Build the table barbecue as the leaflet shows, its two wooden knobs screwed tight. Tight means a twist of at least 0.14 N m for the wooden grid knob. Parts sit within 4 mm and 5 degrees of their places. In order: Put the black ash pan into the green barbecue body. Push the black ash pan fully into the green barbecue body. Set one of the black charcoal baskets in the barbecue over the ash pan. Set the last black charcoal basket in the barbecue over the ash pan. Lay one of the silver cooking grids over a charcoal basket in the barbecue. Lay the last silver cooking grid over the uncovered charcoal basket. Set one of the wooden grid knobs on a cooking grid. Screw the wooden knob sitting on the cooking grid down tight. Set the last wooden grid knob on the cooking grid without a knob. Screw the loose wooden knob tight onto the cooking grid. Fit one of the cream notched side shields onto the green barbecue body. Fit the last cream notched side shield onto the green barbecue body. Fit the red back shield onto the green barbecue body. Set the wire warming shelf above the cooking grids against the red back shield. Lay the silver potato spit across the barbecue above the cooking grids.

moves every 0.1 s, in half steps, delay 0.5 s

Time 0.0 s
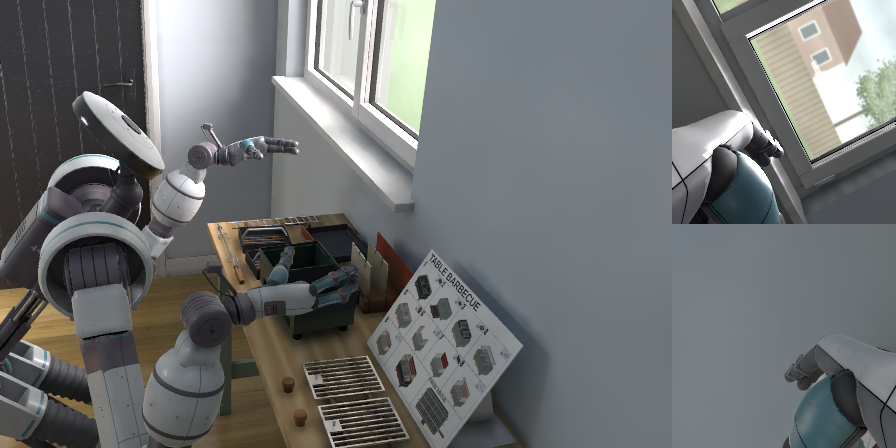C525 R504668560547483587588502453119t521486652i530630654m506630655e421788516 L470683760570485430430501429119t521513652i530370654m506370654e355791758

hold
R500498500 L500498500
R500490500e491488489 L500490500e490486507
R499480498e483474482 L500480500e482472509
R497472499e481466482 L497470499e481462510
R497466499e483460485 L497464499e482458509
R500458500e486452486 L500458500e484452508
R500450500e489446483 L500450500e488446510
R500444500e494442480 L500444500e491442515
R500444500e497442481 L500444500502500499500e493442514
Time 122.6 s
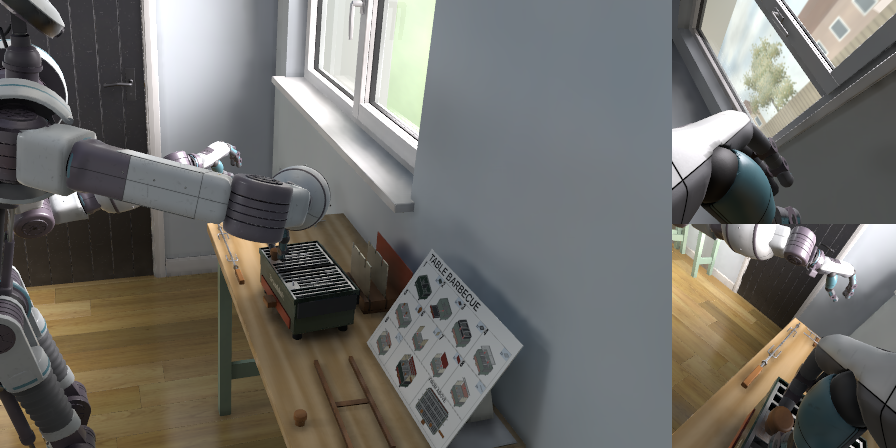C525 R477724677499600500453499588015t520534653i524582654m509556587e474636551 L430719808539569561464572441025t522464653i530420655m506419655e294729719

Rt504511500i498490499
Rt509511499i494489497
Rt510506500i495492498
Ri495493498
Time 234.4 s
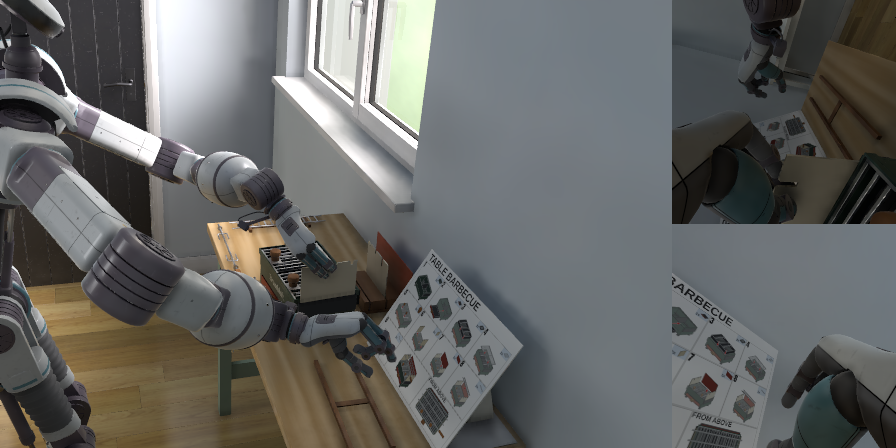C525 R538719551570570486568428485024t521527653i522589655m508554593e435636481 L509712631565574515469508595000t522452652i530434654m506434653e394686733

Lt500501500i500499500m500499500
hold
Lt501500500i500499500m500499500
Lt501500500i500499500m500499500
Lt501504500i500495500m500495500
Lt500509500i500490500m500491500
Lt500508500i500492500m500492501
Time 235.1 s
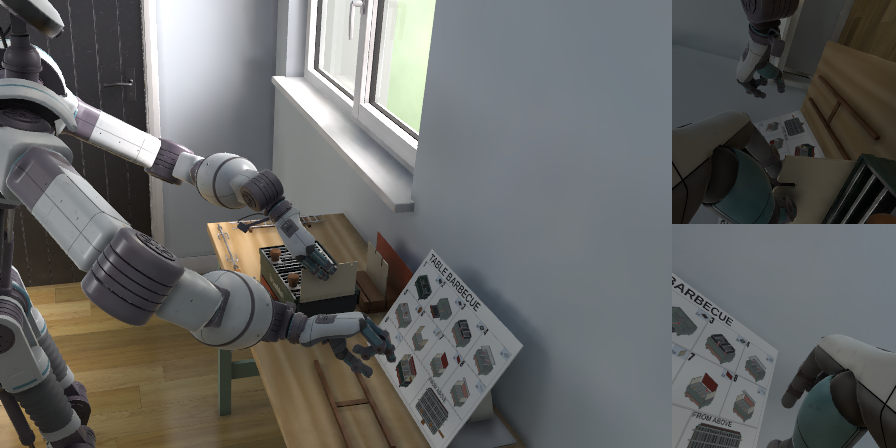C525 R538719551570570486568428485024t521527653i522589655m508554593e435636481 L509713630565574515470508595001t521454653i530433654m506433653e393687733

Lt500504500
hold
Li500499500
hold
hold
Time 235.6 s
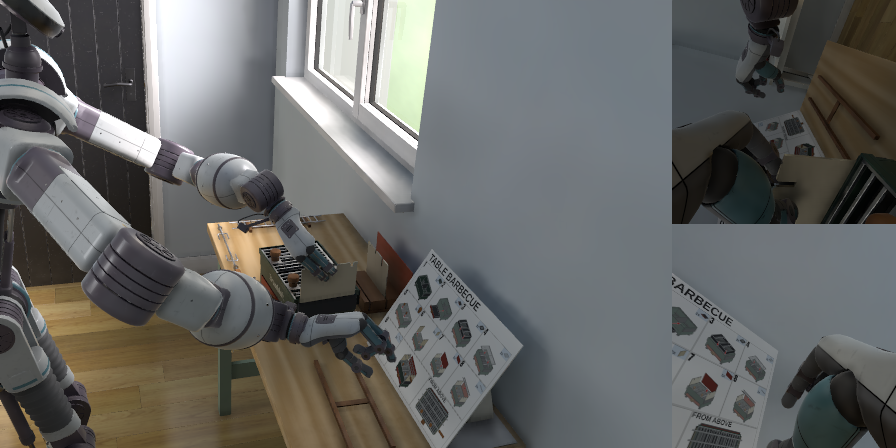C525 R538719551570570486568428485024t521527653i522589655m508554593e435636481 L509713631565574515469508595010t521458653i530428654m506427653e393687733

L500470500m500501500
L502440503500498500500m501500500
L513418516498490501500t500494499i500504499m500502499
L525428531497480502500t500498500i500501500m500501500
L544468555495462503500t500497500i500502500m500501500
L558510574495446503500t501492498i500505499m500503499e506524470
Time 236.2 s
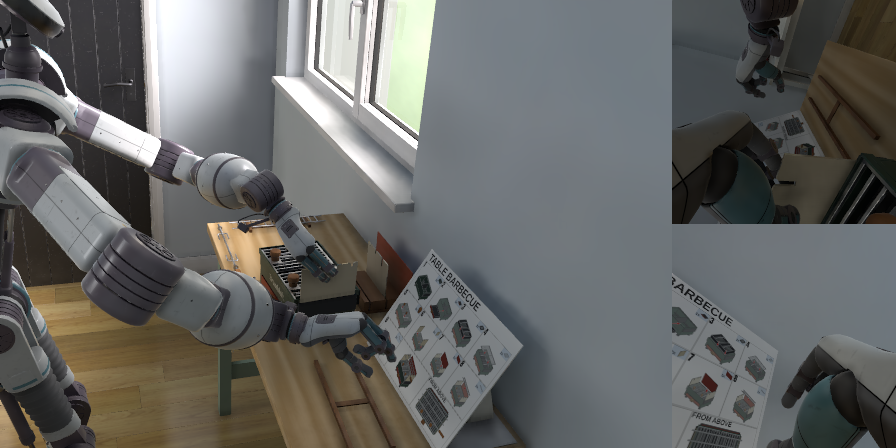C525 R538719551570570486568428485024t521527653i522589655m508554593e435636481 L509713631565574515469508595019t522462653i530422654m506423654e393687733

L565536580493436504500t500502500i500499500m500499500e506536455
L564534575492432503500t499503501i500498501e513534443
L559532571492430503500t499505502m500498501e522528435
L558534570493430504500
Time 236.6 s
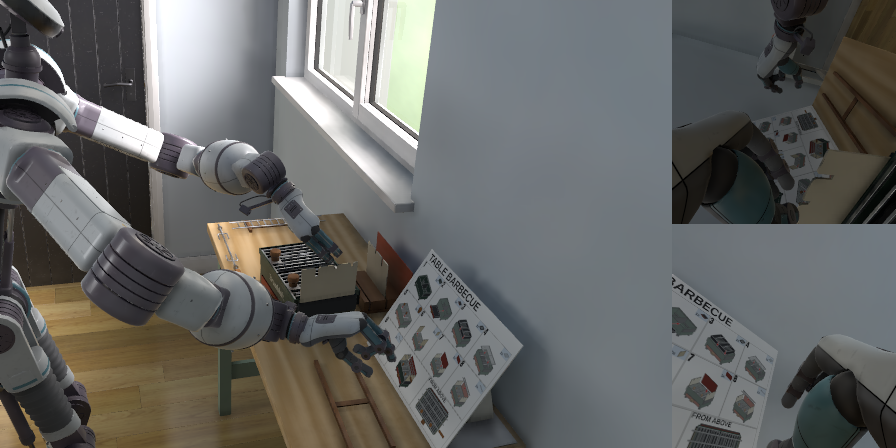C525 R538719551570570486568428485024t521527653i522589655m508554593e435636481 L511699634564575518463509592014t522459652i530425654m506424654e397682733

L558532570495430503500
L560530573495430503500
L561534575495432503500
L562534576495434503500
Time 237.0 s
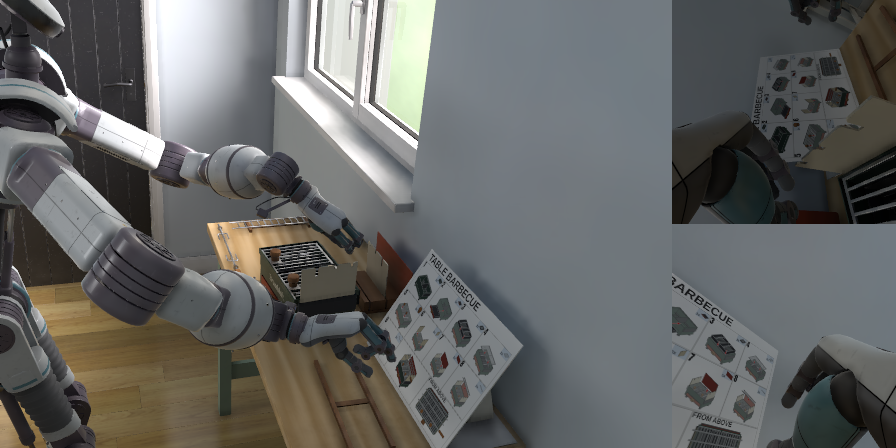C525 R538719551570570486568428485024t521527653i522589655m508554593e435636481 L524703650549579538428511569014t522458652i530425654m506424654e399687725

L557530572497442502500e553452439
L549528563497452502500e553434460
L540522553498466501500e543434479
L531518540497478499500e533446485
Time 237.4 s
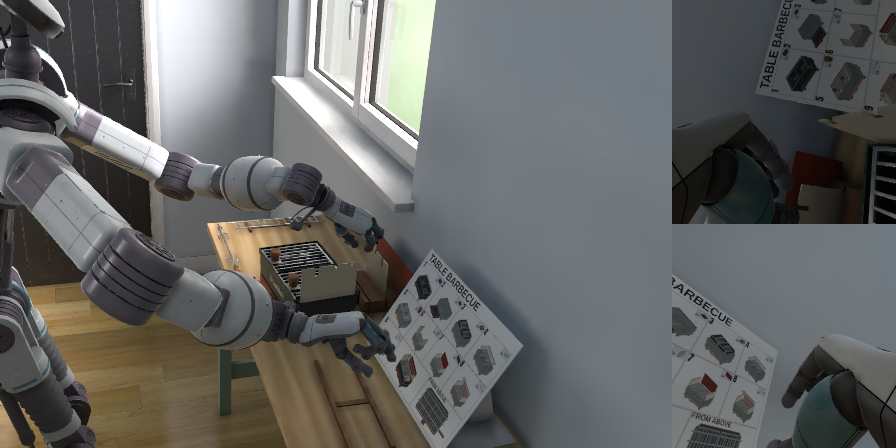C525 R538719551570570486568428485024t521527653i522589655m508554593e435636481 L533709663526582550406511532016t521460653i530424655m506423654e406689711

L518510524499488498500e517470493
L507500510e506488498
hold
hold
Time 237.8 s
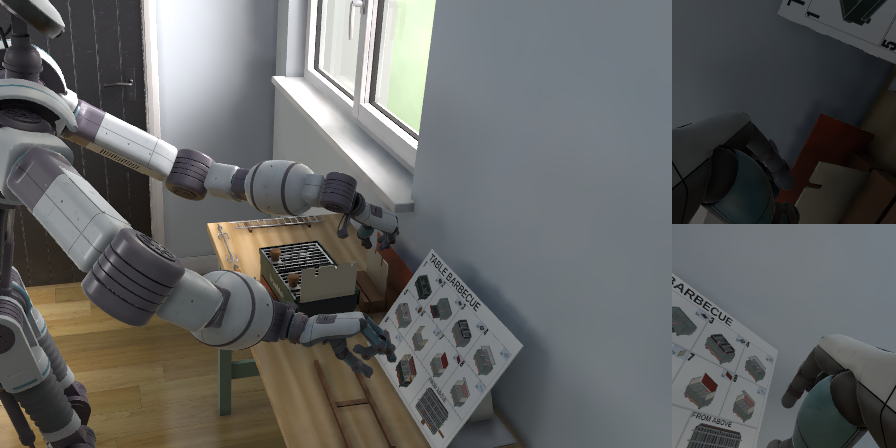C525 R538719551570570485568428485024t521527653i522589655m508554593e435636481 L545717680498585552402507484016t521460653i530424655m506424654e416680698

hold
hold
hold
L500502500
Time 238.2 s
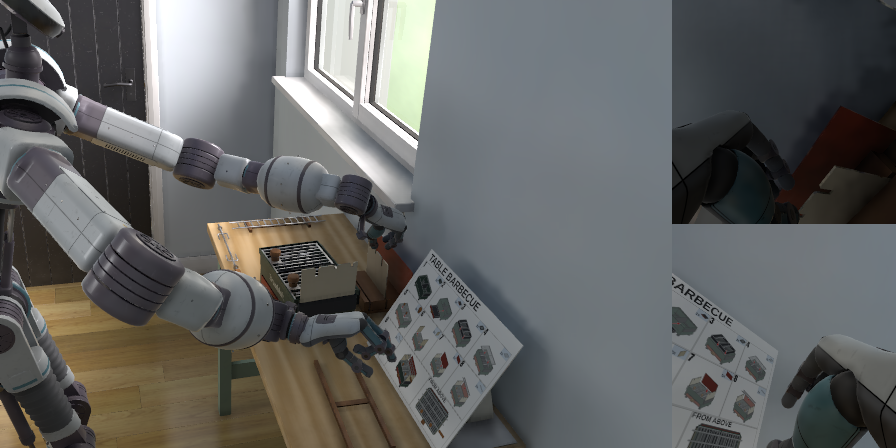C525 R538719551570570485568428485024t521527653i522589655m508554593e435636481 L549719686492586551404507473016t521460653i530424655m506424654e421672695

L500502500
hold
hold
L502516499500502500500e502494503
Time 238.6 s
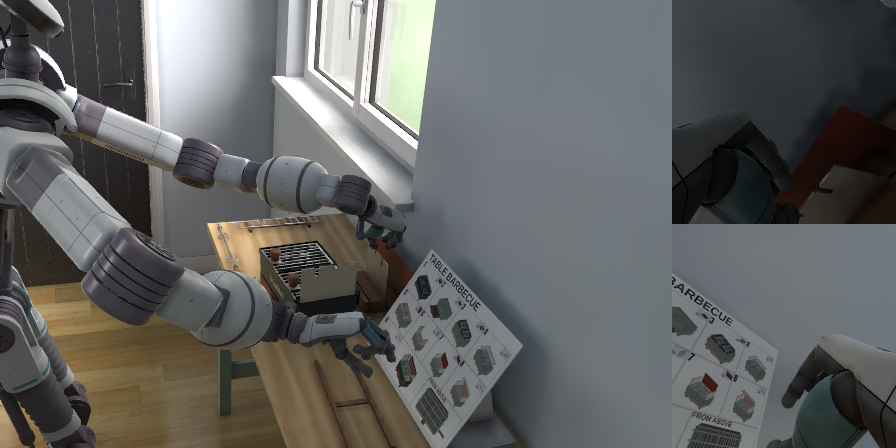C525 R538719551570570486568428485024t521527653i522589655m508554593e435636481 L549719686492586551404507473016t521460653i530424655m506424654e421672696

L502532499e503490505
L501544502e503490505
L500546500498500501500e504492502
L500542500e503494501
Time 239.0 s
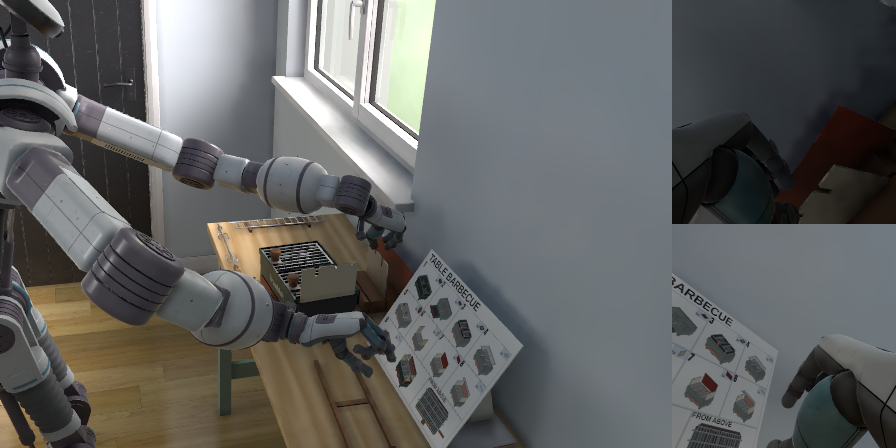C525 R538719551570570486568428485024t521527653i522589655m508554593e435636481 L549719686492586551404507473016t521460653i530424655m506424654e421673696

L499528498e503496501
L500512500
L500504500
hold
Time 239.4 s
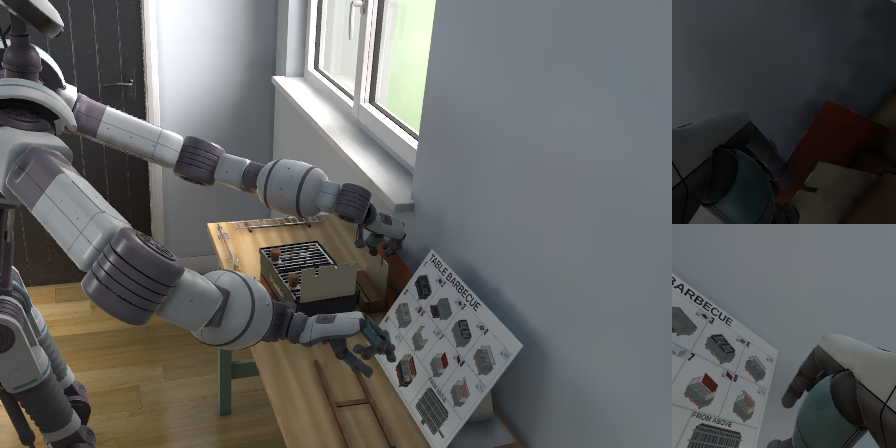C525 R538719551570570486568428485024t521527653i522589655m508554593e435636481 L549726686493586551404507474016t521460653i530424655m506424654e421671696

hold
hold
hold
L500498500
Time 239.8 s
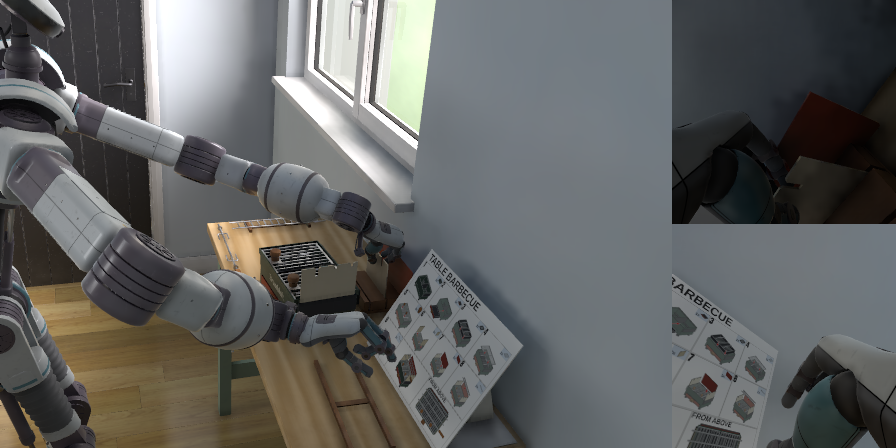C525 R538719551570570486568428485024t521527653i522589655m508554593e435636481 L549731686492586551404507474016t521460653i530424655m506424654e422670696

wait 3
Lt500497500i500502500m500502500
Lt500494500i500506500m500505500
Lt500494500m500505500
Lt500494500i500506500m500505500
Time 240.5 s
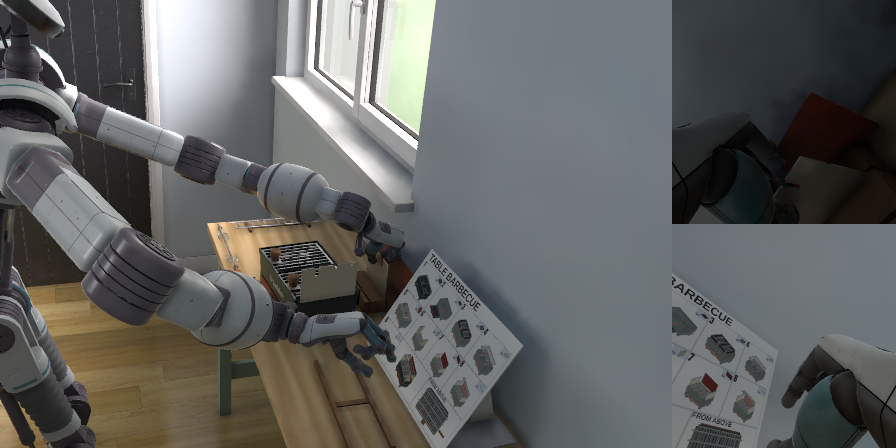C525 R538719551570570486568428485024t521527653i522589655m508554593e435636481 L549731686492586551404507474016t521460653i530424655m506424654e422670696

Lt500495500i500506500m500505500
Lt500495500i500506500m500505500
Lt500500499i500502500m500505500
Lt501490496i499507497m500502498
L500498500t502481493i499512495m500504497
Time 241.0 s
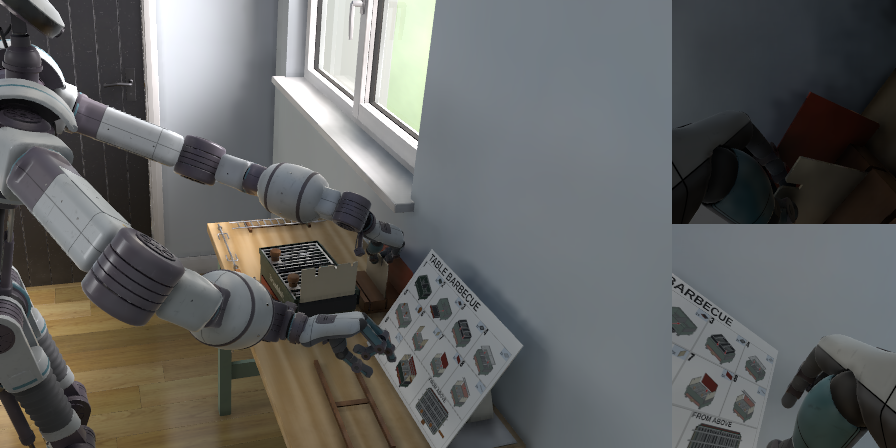C525 R538719551570570486568428485024t521527653i522589655m508554593e435636481 L549731686492586551404507474006t521455654i530429655m506428654e422670696

L500486500t503473489i499516493m500505496e504486509
L502470499t503475490m501506497e508470519
L502458499e511458524
L499456498m501507497e510458522
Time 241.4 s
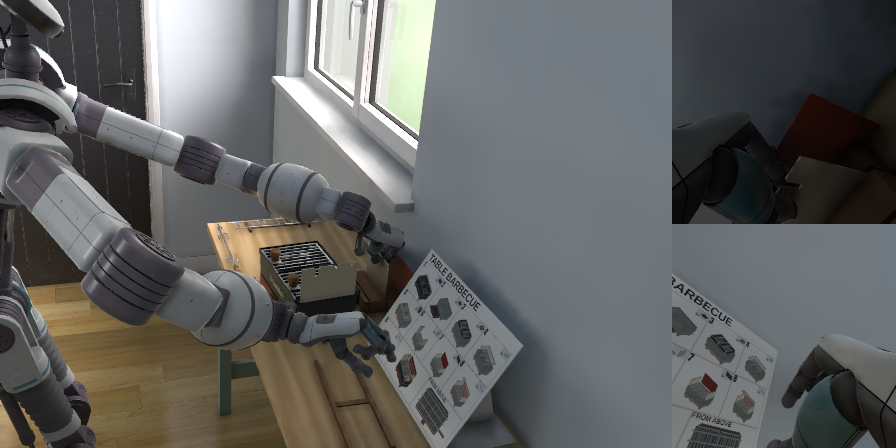C525 R538719551570570486568428485024t521527653i522589655m508554593e435636481 L549731686492586551404507474000t521454654i530433655m506433655e422670696

L500454500e507466517
L500456500e503474512
L499476498
hold
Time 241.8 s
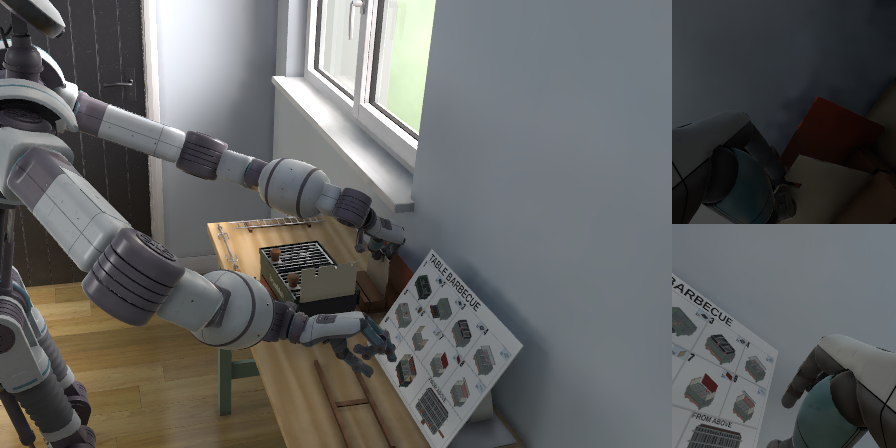C525 R538719551570570486568428485024t521527653i522589655m508554593e435636481 L550727686493586551404507474000t521451653i530434655m506432654e423667698

hold
hold
L483476504500510500500
L466454510500520500500
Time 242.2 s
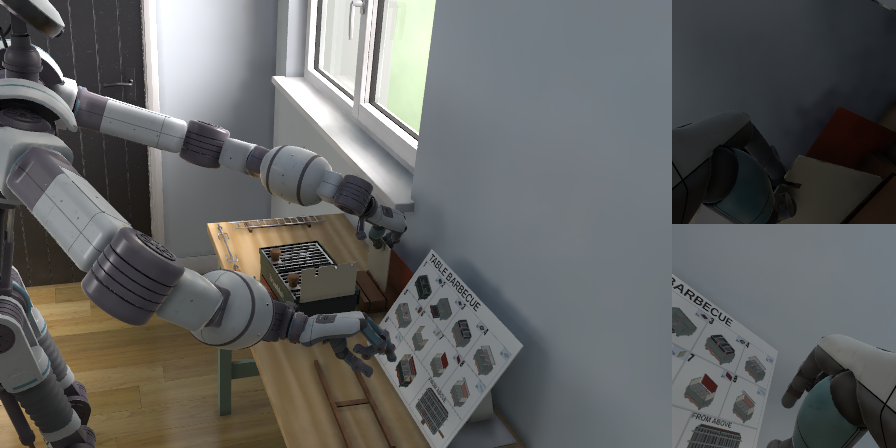C525 R538719551570570486568428485024t521527653i522589655m508554593e435636481 L549719686493586551404507474000t521451653i530434655m506432654e424660702

L447434521500532500500
L435426521500542500500e441484632
L424422523500552500500e426478642
L419424522498556501500e417474639
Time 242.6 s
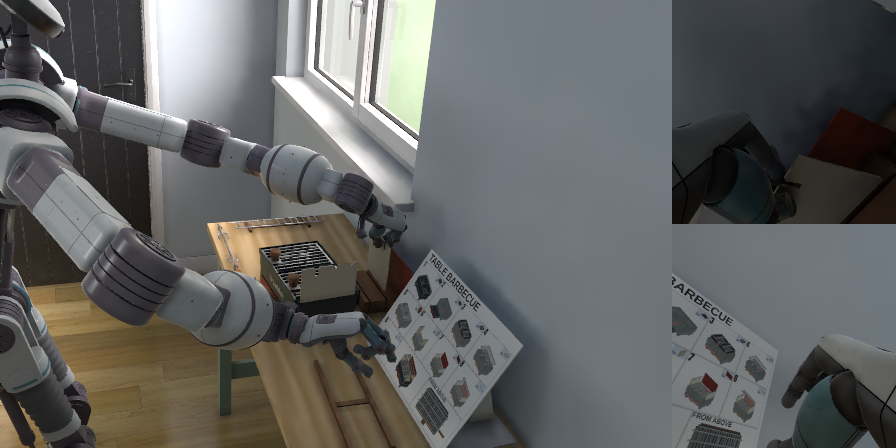C525 R538719551570570486568428485024t521527653i522589655m508554593e435636481 L549718686492586551404507474000t521451653i530434655m506432654e424660702

L413432521498560501500e408474633
L409442522498562501500e401472623
L402456522498562501500e395472613
L396468521498562501500e390470602
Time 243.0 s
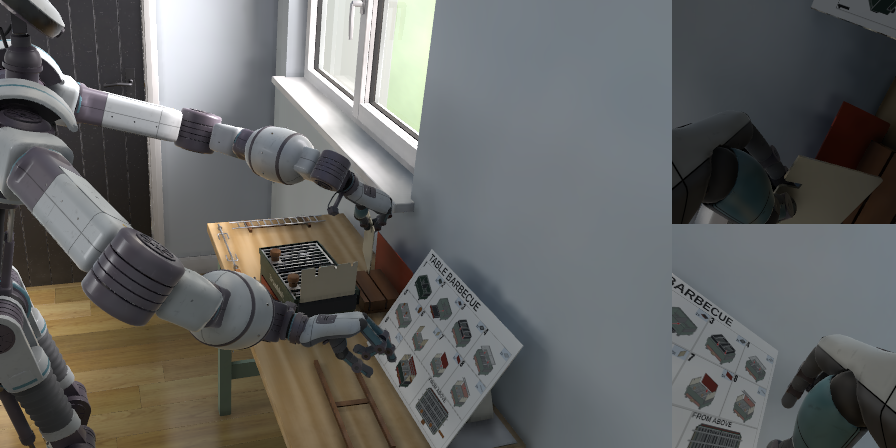C525 R538719551570570486568428485024t521527653i522589655m508554593e435636481 L539705689506585551400508500000t521451653i530434655m506432654e416659723

L391488517498562501500e386474592
L391498517498562501500
L394510517499558503500
R500500500 L402516519498552501500
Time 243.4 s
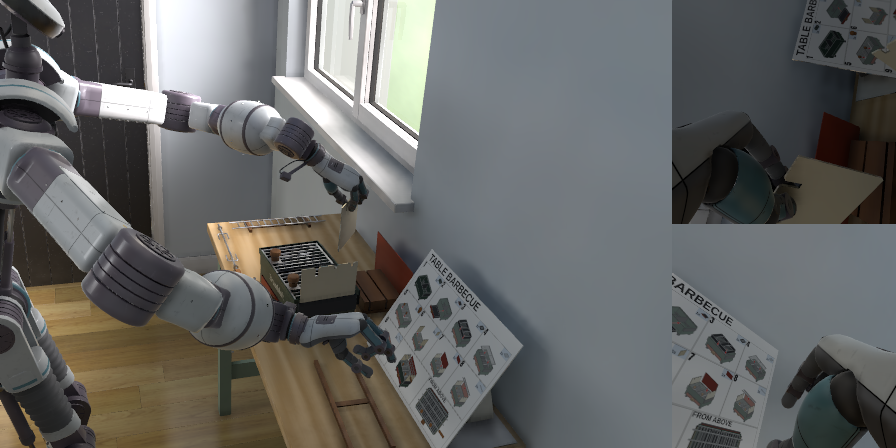C525 R538719551570570486568428485024t521527653i522589655m508554593e435636481 L522692693528585544409508541000t521451653i530434655m506432654e398654751

L416524517497542502500
L430528517497534502500
L448526513499524503500
L464524511499516503500
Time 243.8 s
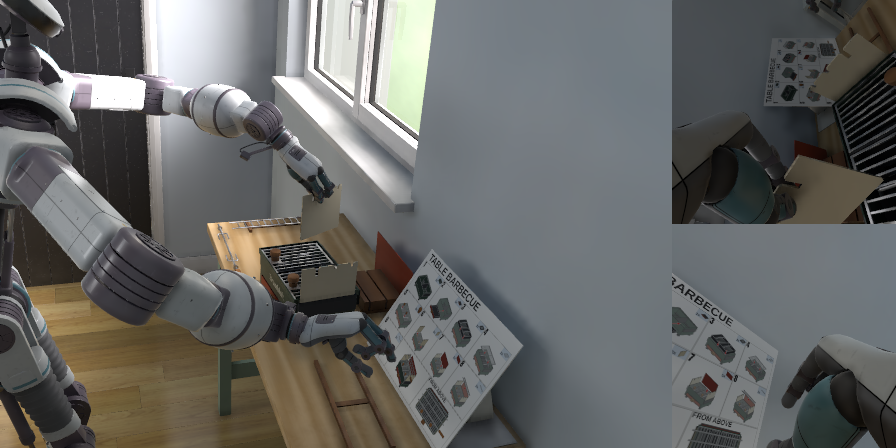C525 R538719551570570486568428485024t521527653i522589655m508554593e435636481 L501690696544585529435508576000t521451653i530434655m506432654e375648770

L480514506498510501500
hold
L498498501
hold
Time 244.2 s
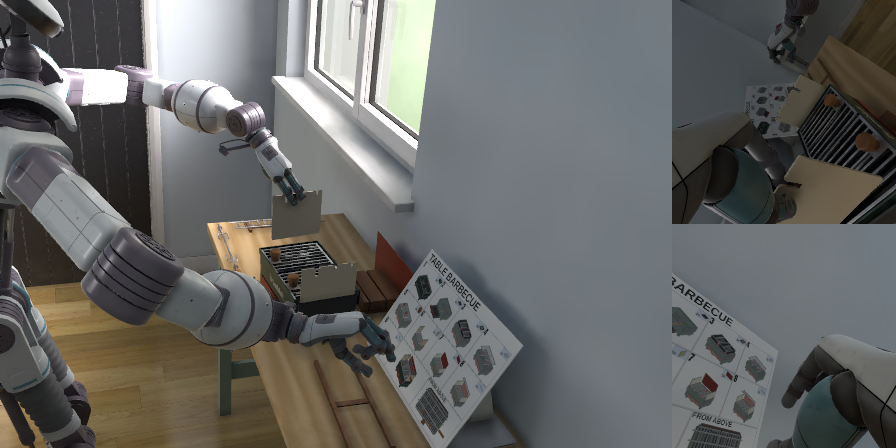C525 R538719551570570486568428485024t521527653i522589655m508554593e435636481 L485695699550585515459508591000t521451653i530434655m506432654e357645779

L500500500
hold
L500502500
L499506498
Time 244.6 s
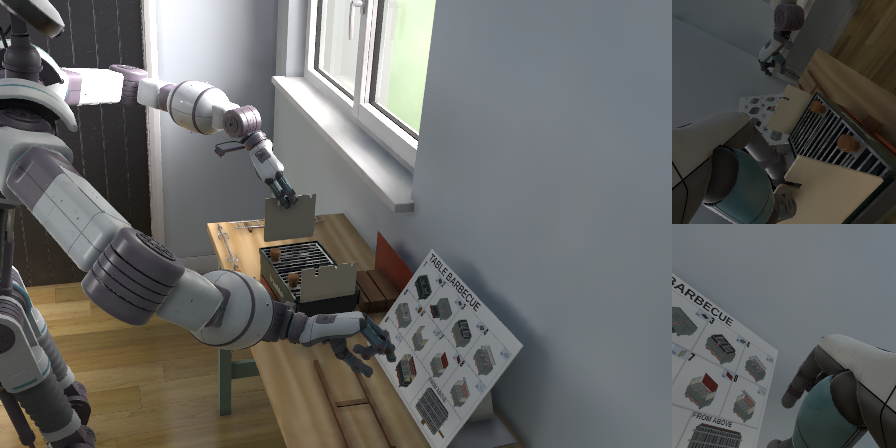C525 R538719551570570486568428485024t521527653i522589655m508554593e435636481 L481697700551585511465509593000t521451653i530434655m506432654e352646781

L499510498
L499510498499498498500
L499512498
L499512498
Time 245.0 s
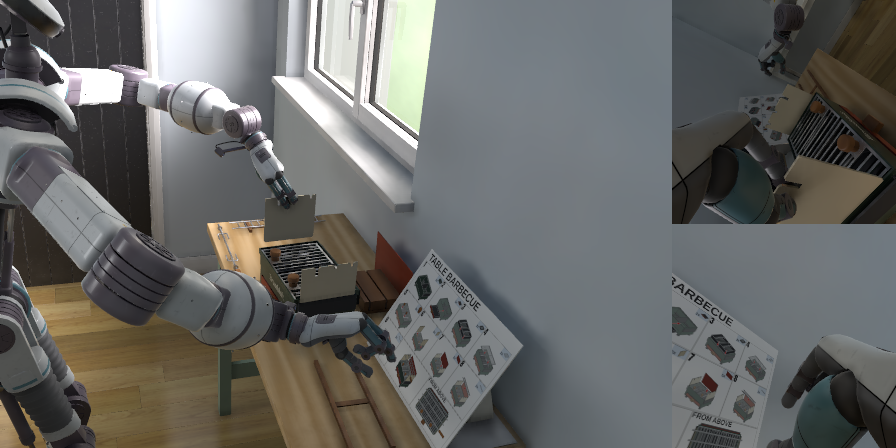C525 R538719551570570486568428485024t521527653i522589655m508554593e435636481 L481698700550586511464509593000t521451653i530434655m506432654e352645781

L499512498e500498500
L501510497
L501508497
L499512498
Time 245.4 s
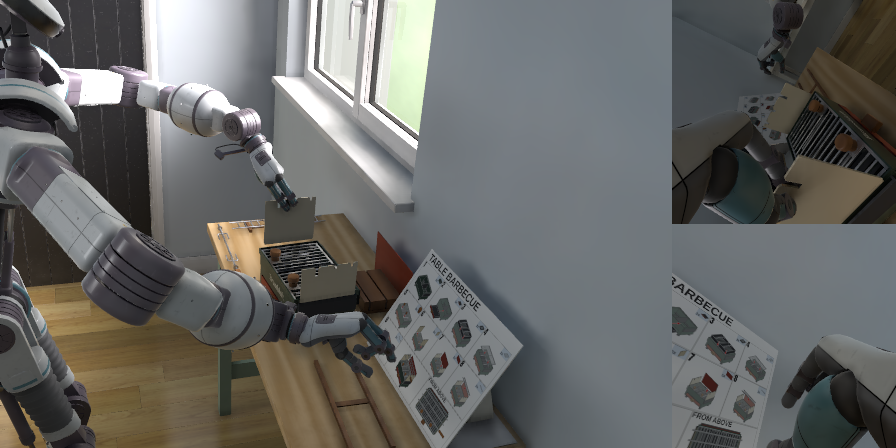C525 R538719551570570486568428485024t521527653i522589655m508554593e435636481 L481700699551585511464509593000t521451653i530434655m506432654e352646780

L500512500
L500510500
L500510500
L498510501
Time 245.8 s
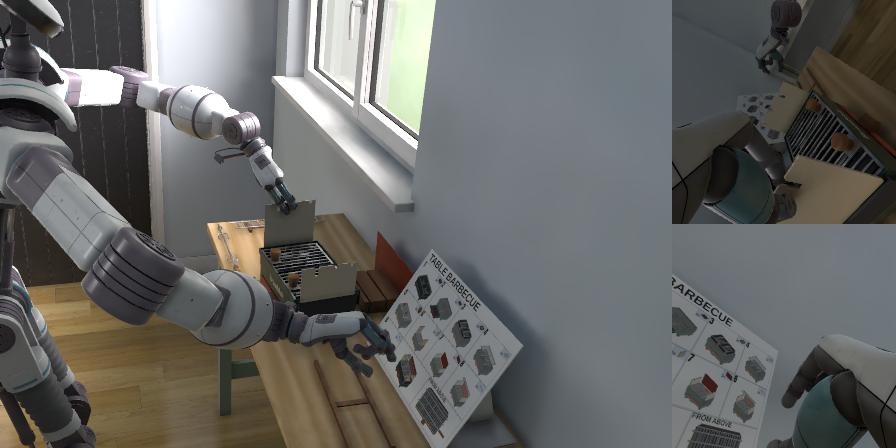C525 R538719551570570486568428485024t521527653i522589655m508554593e435636481 L481702699551585511464509593000t521451653i530434655m506432654e352647780

L498510501
L498510501
L500512500
L500512500
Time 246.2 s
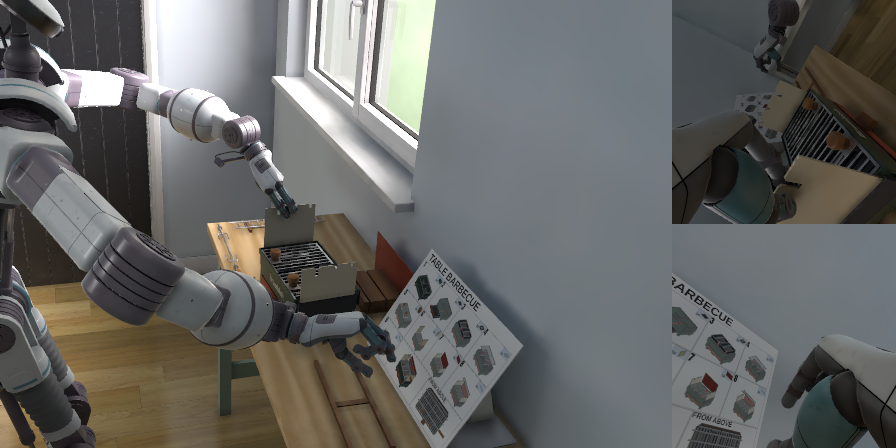C525 R538719551570570486568428485024t521527653i522589655m508554593e435636481 L481704699551585511464509593000t521451653i530434655m506432654e352648780

L500510500
L499510498
L499510498
L500512500
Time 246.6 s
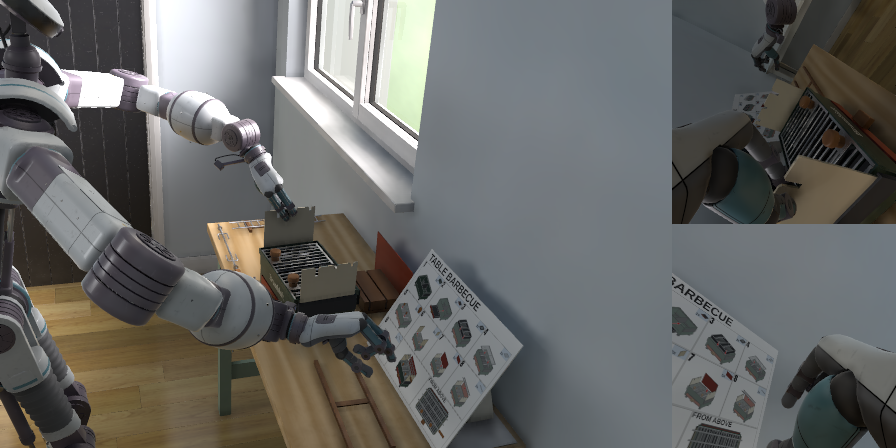C525 R538719551570570486568428485024t521527653i522589655m508554593e435636481 L481707699551585511464509593000t521451653i530434655m506432654e352649780

L500510500
L500510500
L500510500
L498510501
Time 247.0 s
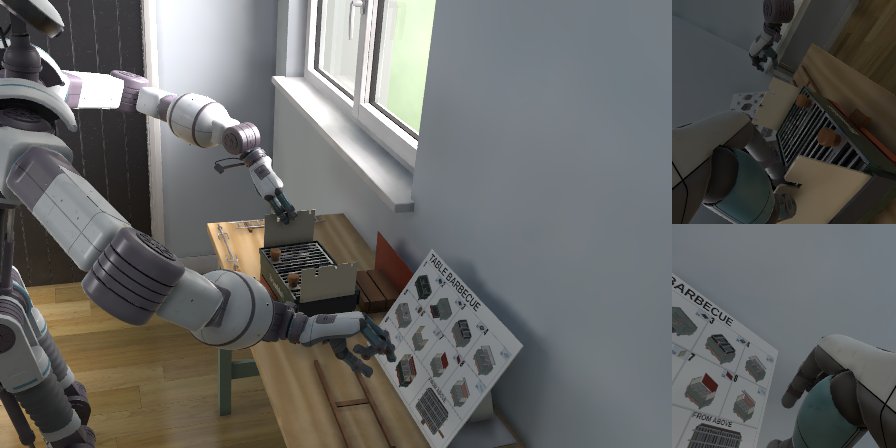C525 R538719551570570486568428485024t521527653i522589655m508554593e435636481 L481709699551585511464509593000t521451653i530434655m506432654e352650779

L498506501
hold
hold
hold
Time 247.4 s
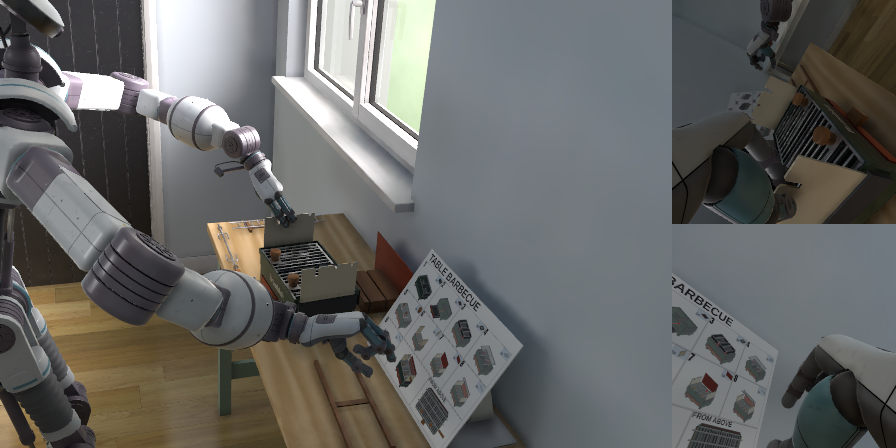C525 R538719551570570486568428485024t521527653i522589655m508554593e435636481 L481712699551585511464509593000t521451653i530434655m506432654e352651779

L500504500t502488496i500508497m500504498
Lt501500500i500501500m500501500
L500502500t500501500i500499500m500499500
hold
Lt500500499i500499500m500499500
Lt500501500i500499500m500498500
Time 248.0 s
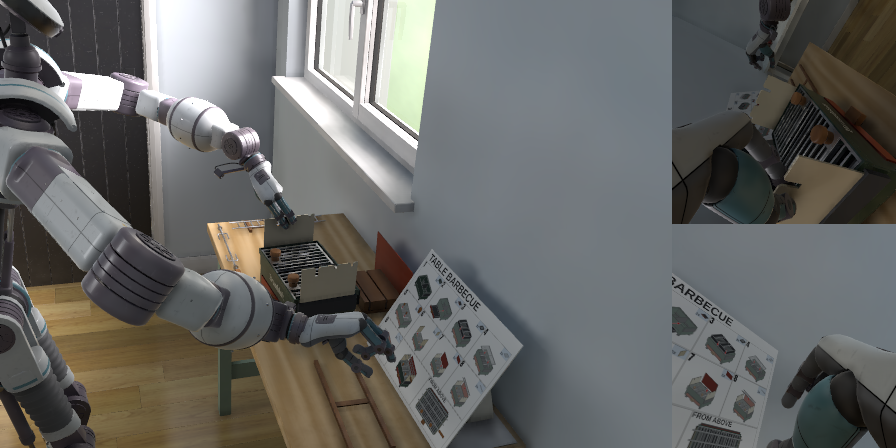C525 R538719551570570486568428485024t521527653i522589655m508554593e435636481 L481713699551585511464510593000t521451653i530434655m506432654e352652779

Lt500504500i500495500m500495500
Lt501509500i500490499m500492500
hold
Lt500505500i500495500
hold
